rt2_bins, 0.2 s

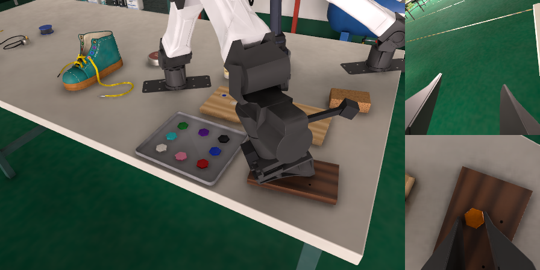R 456 -55 29, -5 38 -92, 100 9 -1, 29. L 268 323 136, 94 -18 -29, -32 -77 -56, 75. Camera 839 -259 448, -77 2 -64, 8 100 -6

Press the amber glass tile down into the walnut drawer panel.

0 126 129 128 130 130 129 129 128 128 128 128 128 128 0
